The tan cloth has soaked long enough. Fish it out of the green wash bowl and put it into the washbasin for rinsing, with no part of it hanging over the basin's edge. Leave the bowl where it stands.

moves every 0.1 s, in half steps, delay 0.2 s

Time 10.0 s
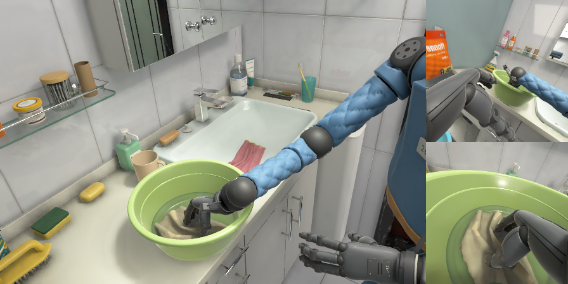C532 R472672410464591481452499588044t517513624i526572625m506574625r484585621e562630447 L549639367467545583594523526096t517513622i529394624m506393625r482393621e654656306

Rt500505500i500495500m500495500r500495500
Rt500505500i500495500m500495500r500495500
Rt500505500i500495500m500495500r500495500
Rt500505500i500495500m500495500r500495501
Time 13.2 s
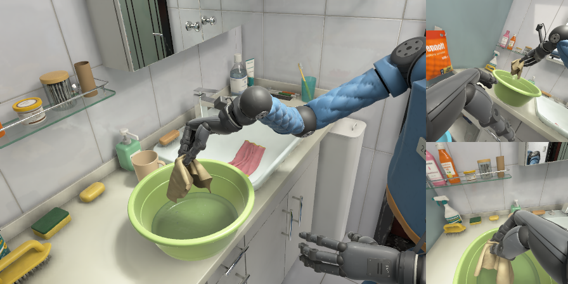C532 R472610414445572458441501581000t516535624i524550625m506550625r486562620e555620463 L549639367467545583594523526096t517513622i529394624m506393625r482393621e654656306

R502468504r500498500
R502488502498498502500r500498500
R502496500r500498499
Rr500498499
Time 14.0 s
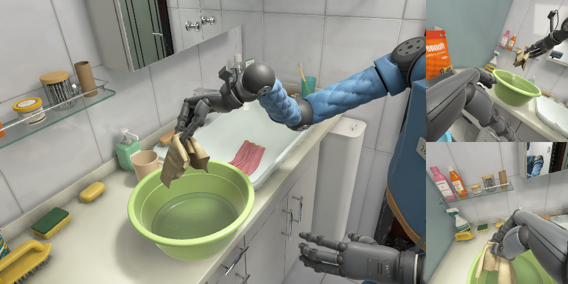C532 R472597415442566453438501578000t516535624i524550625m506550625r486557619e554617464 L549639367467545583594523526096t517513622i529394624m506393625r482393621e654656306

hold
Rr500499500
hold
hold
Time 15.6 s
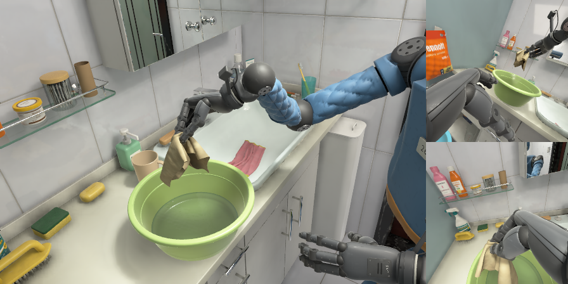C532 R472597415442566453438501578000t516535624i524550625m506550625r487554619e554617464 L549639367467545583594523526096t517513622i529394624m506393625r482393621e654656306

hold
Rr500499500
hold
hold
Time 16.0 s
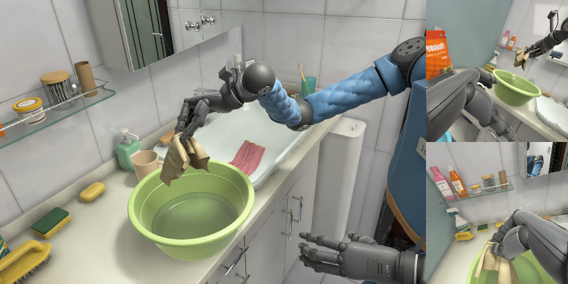C532 R472597415442566453438501578000t516535624i524550625m506550625r487553619e554617464 L549639367467545583594523526096t517513622i529394624m506393625r482393621e654656306

Rr500499500
hold
hold
Rr500499500
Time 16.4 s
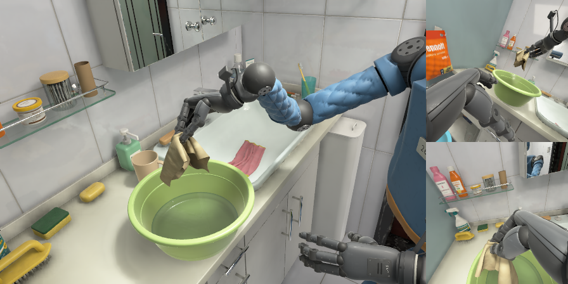C532 R472597415442566453438501578000t516535624i524550625m506550625r487552619e554617464 L549639367467545583594523526096t517513622i529394624m506393625r482393621e654656306

hold
hold
Rr500499500
hold
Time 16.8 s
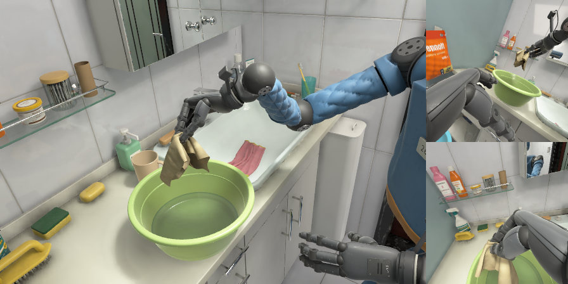C532 R472597415442566453438501578000t516535624i524550625m506550625r487551619e554617464 L549639367467545583594523526096t517513622i529394623m506393625r482393621e654656306

hold
Rr500499500
hold
hold
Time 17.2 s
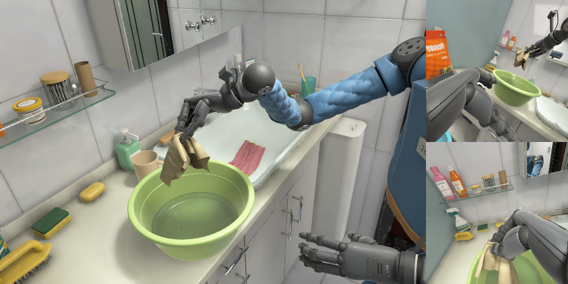C532 R472597415442566453438501578000t516535624i524550625m506550625r487550619e554617464 L549639367467545583594523526096t517513622i529394624m506393625r482393621e654656306

Rr500499500
hold
hold
Rr500499500
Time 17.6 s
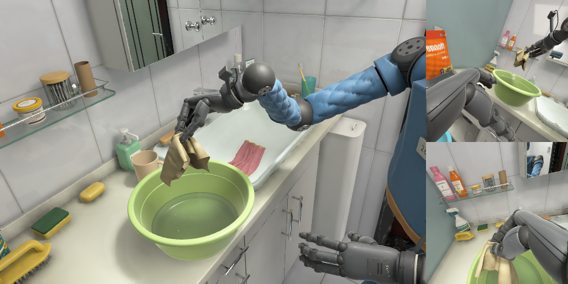C532 R472597415442566453438501578000t516535624i524550625m506550625r487549619e554617464 L549639367467545583594523526096t517513622i529394624m506393625r482393621e654656306

hold
hold
Rr500499500
hold
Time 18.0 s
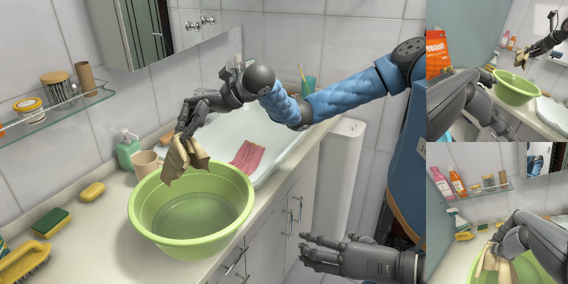C532 R472597415442566453438501578000t516535624i524550625m506550625r487548619e554617464 L549639367467545583594523526096t517513622i529394624m506393625r482393621e654656306

hold
R507498515r500499500
R513496537500498500500
R519496565500496500500r500499500
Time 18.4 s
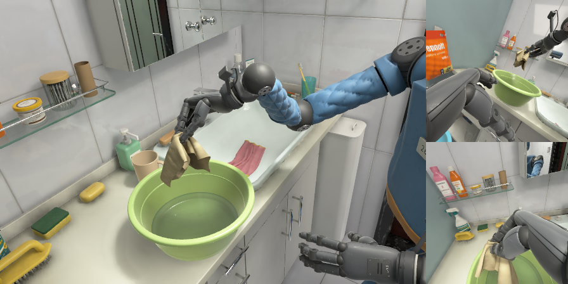C532 R472597415442566453438501578000t516535624i524550625m506550625r487547619e554617464 L549639367467545583594523526096t517513622i529394624m506393625r482393621e654656306

R527498586500494500500r500499499
R530498598500494502500e535516583
R531498602498494502500r500499500e539512587
R531498604498494500500e545510584
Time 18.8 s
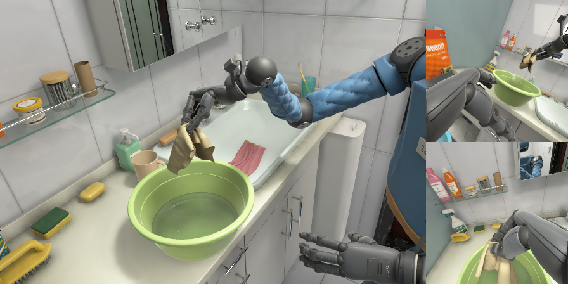C532 R476597428443566452436501577000t516535624i524550625m506550625r487546619e558620475 L549639367467545583594523526096t517513622i529394624m506393625r482393621e654656306

R531498604500494500500e551506580
R531500604500494500500r500499500
R531504602500494500500
R531508602500494502500
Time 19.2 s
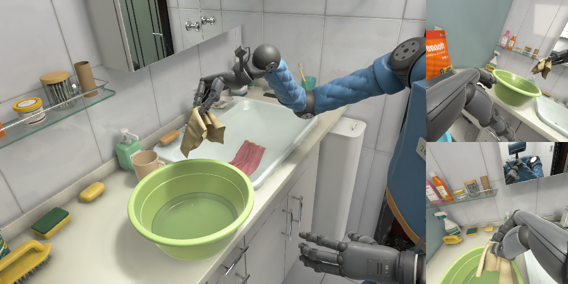C532 R482597451445566449432501574000t516535624i524550625m506550625r488545619e568622494 L549639367467545583594523526096t517513622i529394623m506393625r482393621e654656306

R531512602500494502500r500499500
R529516602500494500500
R529520600500494500500
R526532596500496500500r500499500
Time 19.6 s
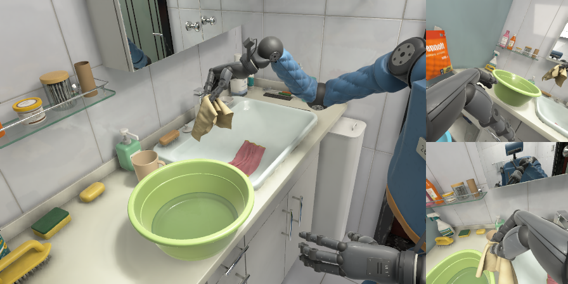C532 R489600473447565446429500570000t516535624i524550625m506550625r488545619e583623509 L549639368467545583594523526096t517513622i529394624m506393625r482393621e654656306

R524548588500496500500
R520568571500496500500
R514584551
R509596531502498500500
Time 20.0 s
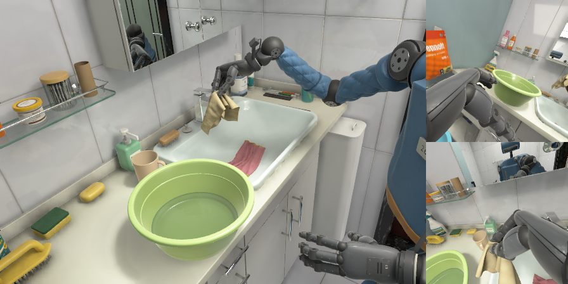C532 R494608495449565443426500567000t516535624i524550625m506550625r488544619e598626516 L549639368467545583594523526096t517513622i529394624m506393625r482393621e654656306

R505602514
R502602502
R500602496
R500604496
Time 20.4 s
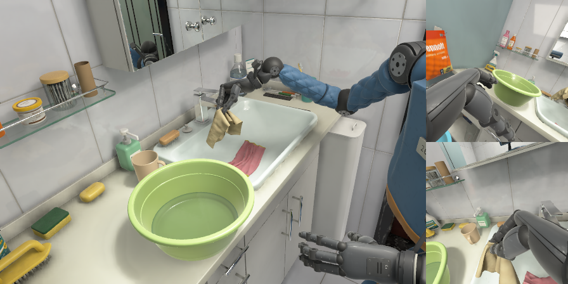C532 R496629503450565443424500566000t516535624i524550625m506550625r488543619e608635512 L549639368467545583594523526096t517513622i529394624m506393625r482393621e654656306

R500604496502500498500
R500604496
R501604494
R501596494502502500500e506516479
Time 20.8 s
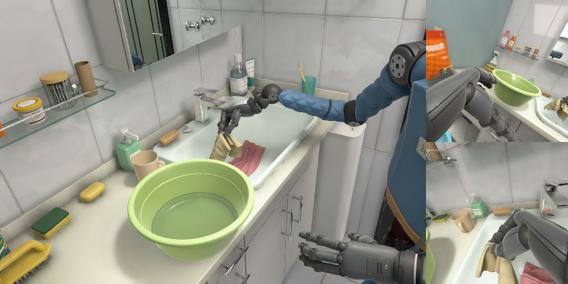C532 R496652503451566443424500566000t516535624i524550625m506550625r488543619e613642506 L549639368467545583594523526096t517513622i529394624m506393625r482393621e654656306

R500584496e499512484
R500572498e493510485
R500562496
R500550496502500500500
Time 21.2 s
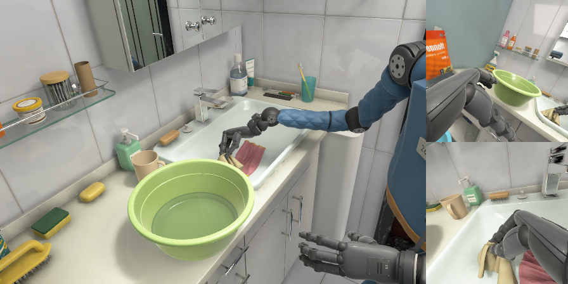C532 R495674502451566444425500566000t516535624i524550625m506550625r488543619e615646501 L549639368467545583594523526096t517513622i529394624m506393625r482393621e654656306

R500542498
R502526498
R502510498
hold
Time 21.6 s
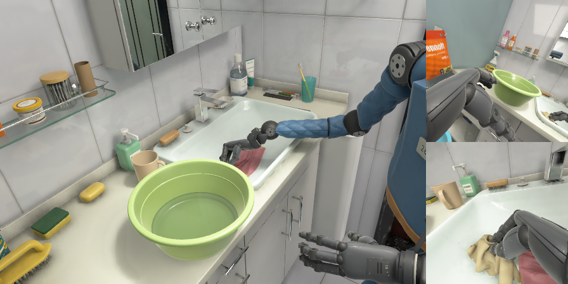C532 R495687502451567444425500566000t516535624i524550625m506550625r488543619e613647498 L549639368467545583594523526096t517513622i529394624m506393625r482393621e654656306

hold
hold
hold
hold
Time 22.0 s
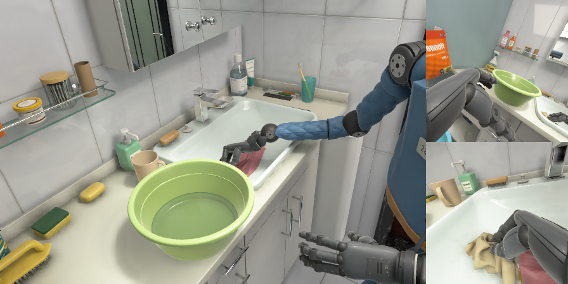C532 R495689501451567444425500566000t516535624i524550625m506550625r488543619e613647498 L549639368467545583594523526096t517513622i529394624m506393625r482393621e654656306

R502496498
hold
R502496498
hold
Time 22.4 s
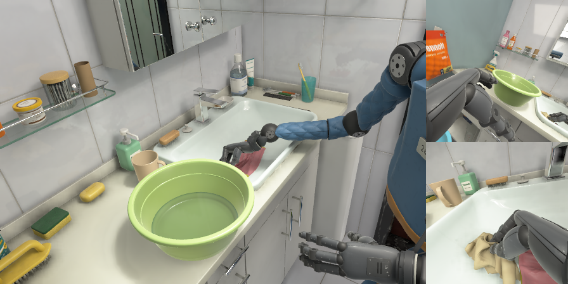C532 R495689501451567444425500566000t516535624i524550625m506550625r488543619e613647498 L549639368467545583594523526096t517513622i529394624m506393625r482393621e654656306

hold
Rt506536483i498479490m500489494r500501500
Rt503520492i500495497m500502498r499513503
Rt501489500i502521502m500521501r497530504
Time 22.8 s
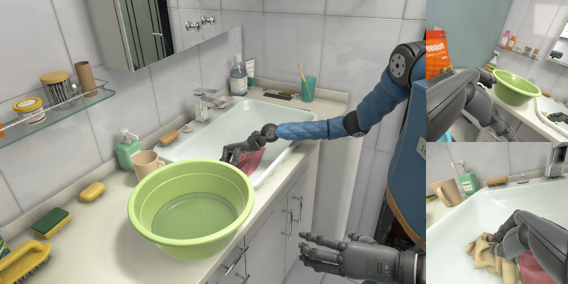C532 R495689501451567444425500566000t516535624i524550625m506550625r488543619e613647498 L549639368467545583594523526096t517513622i529394624m506393625r482393621e654656306

Rt501469500i503535501m500538500r497539502
Rt501464500i503535499m500533500r497528500
Rt500476499i502519498m500518498
Rt500492499i501510499m500507499r499509498
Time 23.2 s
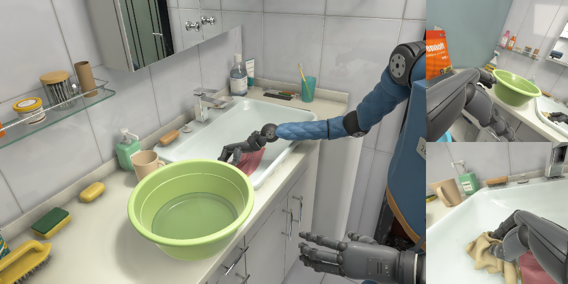C532 R495689501451567444425500566026t516526624i525567627m506570626r485571623e613647498 L549639368467545583594523526096t517513622i529394623m506393625r482393621e654656306

hold
hold
hold
hold
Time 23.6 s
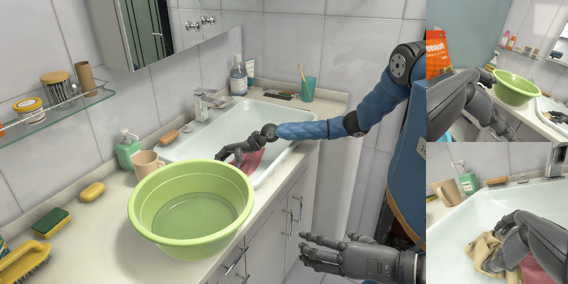C532 R495689501451567444425500566069t516503624i527589625m506590625r484589621e613647498 L549639368467545583594523526096t517513622i529394624m506393625r482393621e654656306

hold
hold
hold
hold
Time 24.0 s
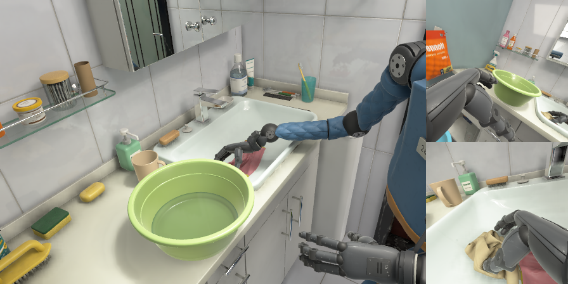C532 R495689501451567444425500566070t516503624i527590625m506590625r484590621e613647498 L549639368467545583594523526096t517513622i529394624m506393625r482393621e654656306

hold
R502492500
R504474502
R506452503
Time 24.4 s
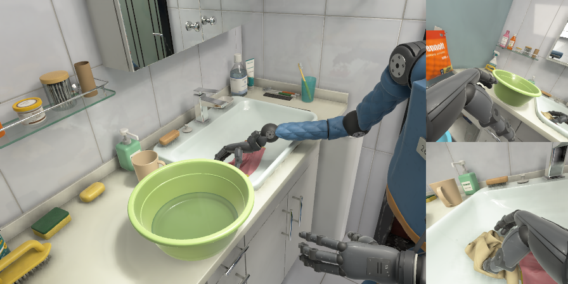C532 R495689501451567444425500566070t516503624i527590625m506590625r484590621e613647498 L549639368467545583594523526096t517513622i529394624m506393625r482393621e654656306

R508430505498498500500
R511418507
R517412509
R525410508500500502500
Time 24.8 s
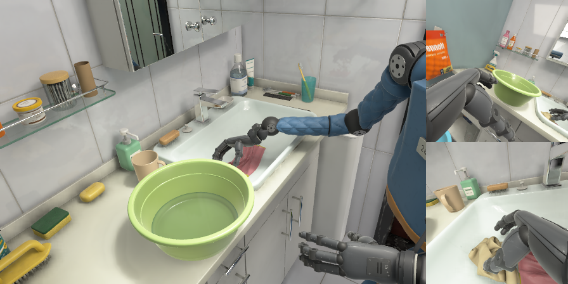C532 R496680502451567444425500566070t516503624i527590625m506590625r484590621e615646500 L549639368467545583594523526096t517513622i529394624m506393625r482393621e654656306

R533410509498500502500
R541412509
R549414508
R555418507498500502500
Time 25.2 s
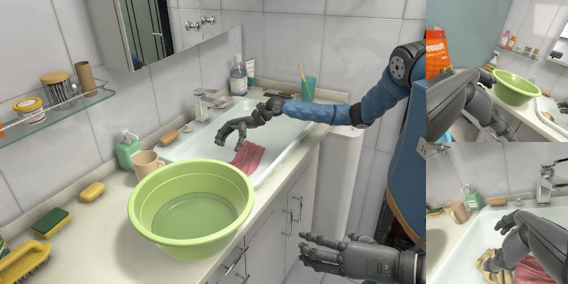C532 R500661504451566443425500566070t516503624i527590625m506590625r484590621e619643506 L549639368467545583594523526096t517513622i529394624m506393625r482393621e654656306

R553422508
R549430506498498502500
R539444505
R528460504
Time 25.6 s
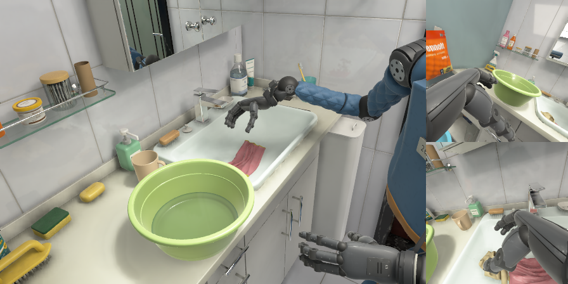C532 R511643507450565443425500566070t516503624i527590625m506590625r484590621e628639510 L549639368467545583594523526096t517513622i529394624m506393625r482393621e654656306

R516478501
hold
R502496498
hold
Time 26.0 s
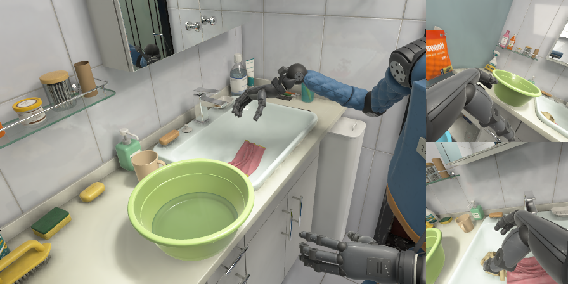C532 R518634508450564442424500565070t516503624i527590625m506590625r484590621e632637512 L549639368467545583594523526096t517513622i529394624m506393625r482393621e653656306

hold
hold
hold
hold
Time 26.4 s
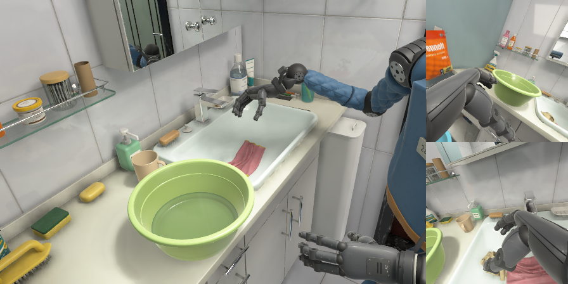C532 R518634508450564442424500565070t516503624i527590625m506590625r484590621e632637512 L549639368467545583594523526096t517513622i529394624m506393625r482393621e653656306

hold
hold
hold
hold
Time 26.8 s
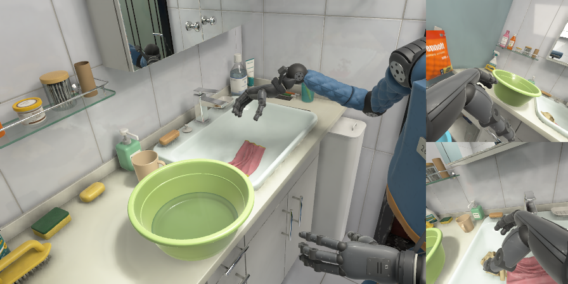C532 R517634508450564442424500565070t516503624i527590625m506590625r484590621e632637512 L549639368467545583594523526096t517513622i529394624m506393625r482393621e653656306

hold
hold
hold
hold
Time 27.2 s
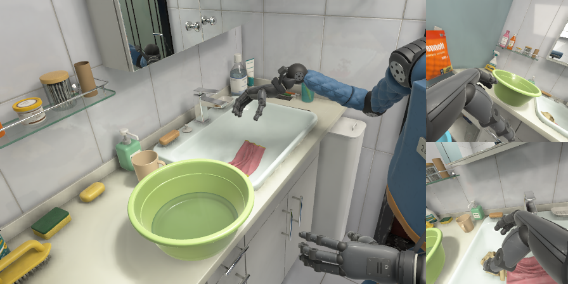C532 R517634508450564442424500565070t516503624i527590625m506590625r484590621e632637512 L549639368467545583594523526096t517513622i529394624m506393625r482393621e654656306

hold
hold
hold
hold
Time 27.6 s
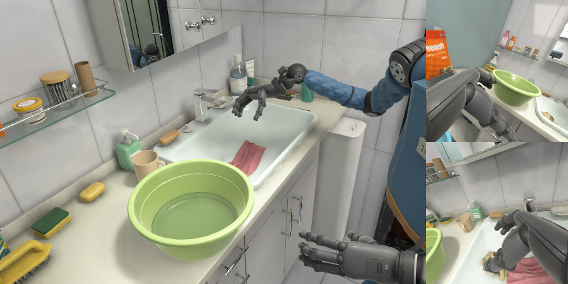C532 R517634508450564442424500565070t516503624i527590625m506590625r484590621e632637512 L549639368467545583594523526096t517513622i529394623m506393625r482393621e654656306

done
